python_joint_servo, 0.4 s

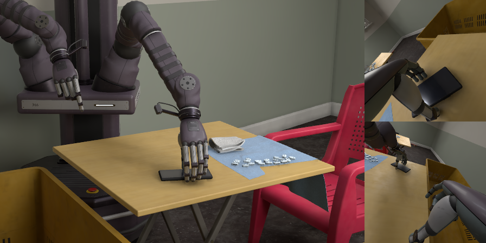R joints 19 40 56 114 92 -39 -100, 500 72 153, -6 26 -96, 97 22 0, 68, tips 15 -15 140, 15 100 141, 7 35 80, -9 32 70, -22 32 63. L joints -5 60 -48 81 -90 -24 95, 759 419 15, 0 0 -100, -99 -13 0, 84, tips 15 7 139, 21 -91 141, 4 -92 140, -12 -92 136, -28 -95 121. Torso joints 230. Camera 2419 403 613, -97 0 -26, 0 100 1
right.servo_j([0.330, 0.693, 0.973, 1.984, 1.606, -0.679, -1.753])
right.gripper.move(0.068)
right.move_thumb(0.015, -0.015, 0.140)
right.move_index(0.015, 0.100, 0.141)
right.move_middle(0.007, 0.035, 0.080)
right.move_ring(-0.009, 0.032, 0.070)
right.move_little(-0.022, 0.032, 0.063)
left.servo_j([-0.087, 1.053, -0.839, 1.416, -1.577, -0.418, 1.656])
left.gripper.move(0.084)
left.move_thumb(0.015, 0.007, 0.139)
left.move_index(0.021, -0.091, 0.141)
left.move_middle(0.004, -0.092, 0.140)
left.move_ring(-0.012, -0.092, 0.136)
left.move_little(-0.028, -0.095, 0.121)
torso.move(0.230)

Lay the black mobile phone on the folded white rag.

right.move_middle(0.006, 0.035, 0.080)
right.move_little(-0.022, 0.032, 0.062)
left.servo_j([-0.083, 1.057, -0.833, 1.415, -1.567, -0.414, 1.645])
left.move_thumb(0.015, 0.008, 0.139)
left.move_index(0.021, -0.092, 0.141)
left.move_little(-0.028, -0.096, 0.121)
